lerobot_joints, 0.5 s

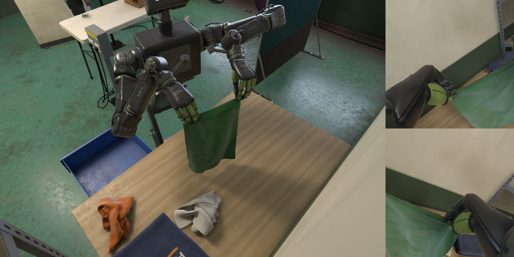R joints 67 24 -31 124 37 -108 55, 493 -94 1225, 33 25 -91, 94 1 34, 0, tips 10 41 124, 22 50 125, 4 57 125, -12 47 122, -27 49 109. L joints 123 47 -99 126 60 -69 92, 487 102 1226, 35 -23 -91, -94 -3 -35, 0, tips 17 -38 126, 20 -54 127, 5 -52 126, -13 -46 122, -27 -49 109. Torso joints 474. Base. Camera 1039 -347 1849, -60 26 -76, 45 89 -5
{"right_j1.pos": 66.9, "right_j2.pos": 23.6, "right_j3.pos": -30.7, "right_j4.pos": 123.5, "right_j5.pos": 37.2, "right_j6.pos": -108.0, "right_j7.pos": 54.8, "right_grip.pos": 0, "right_thumb_x.pos": 9.6, "right_thumb_y.pos": 40.6, "right_thumb_z.pos": 124.1, "right_index_x.pos": 21.5, "right_index_y.pos": 50.1, "right_index_z.pos": 125.5, "right_middle_x.pos": 3.9, "right_middle_y.pos": 57.4, "right_middle_z.pos": 125.1, "right_ring_x.pos": -12.1, "right_ring_y.pos": 47.1, "right_ring_z.pos": 121.9, "right_little_x.pos": -27.3, "right_little_y.pos": 49.0, "right_little_z.pos": 108.9, "left_j1.pos": 122.9, "left_j2.pos": 47.4, "left_j3.pos": -98.5, "left_j4.pos": 125.8, "left_j5.pos": 60.5, "left_j6.pos": -69.2, "left_j7.pos": 91.9, "left_grip.pos": 0, "left_thumb_x.pos": 16.7, "left_thumb_y.pos": -37.9, "left_thumb_z.pos": 125.7, "left_index_x.pos": 20.2, "left_index_y.pos": -54.2, "left_index_z.pos": 126.7, "left_middle_x.pos": 4.6, "left_middle_y.pos": -51.6, "left_middle_z.pos": 126.4, "left_ring_x.pos": -12.6, "left_ring_y.pos": -46.5, "left_ring_z.pos": 121.6, "left_little_x.pos": -27.2, "left_little_y.pos": -49.2, "left_little_z.pos": 109.2, "t1.pos": 473.8, "forward.pos": 0.0, "left.pos": 0.0, "turn_left.pos": 0.0}

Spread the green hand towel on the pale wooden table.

{"right_j1.pos": 70.2, "right_j2.pos": 24.6, "right_j3.pos": -32.8, "right_j4.pos": 122.8, "right_j5.pos": 38.6, "right_j6.pos": -108.6, "right_j7.pos": 57.6, "right_grip.pos": 0, "right_thumb_x.pos": 16.3, "right_thumb_y.pos": 57.5, "right_thumb_z.pos": 118.0, "right_index_x.pos": 19.7, "right_index_y.pos": 37.8, "right_index_z.pos": 121.1, "right_middle_x.pos": 4.1, "right_middle_y.pos": 53.7, "right_middle_z.pos": 123.6, "right_ring_x.pos": -12.0, "right_ring_y.pos": 47.6, "right_ring_z.pos": 121.7, "right_little_x.pos": -27.2, "right_little_y.pos": 49.0, "right_little_z.pos": 108.9, "left_j1.pos": 123.0, "left_j2.pos": 47.9, "left_j3.pos": -97.9, "left_j4.pos": 123.6, "left_j5.pos": 62.6, "left_j6.pos": -66.8, "left_j7.pos": 88.1, "left_grip.pos": 0, "left_thumb_x.pos": 16.6, "left_thumb_y.pos": -59.2, "left_thumb_z.pos": 117.7, "left_index_x.pos": 19.4, "left_index_y.pos": -38.5, "left_index_z.pos": 120.6, "left_middle_x.pos": 4.4, "left_middle_y.pos": -46.3, "left_middle_z.pos": 123.2, "left_ring_x.pos": -12.6, "left_ring_y.pos": -46.5, "left_ring_z.pos": 121.6, "left_little_x.pos": -27.6, "left_little_y.pos": -49.4, "left_little_z.pos": 109.2, "t1.pos": 474.5, "forward.pos": 0.0, "left.pos": 0.0, "turn_left.pos": 0.0}
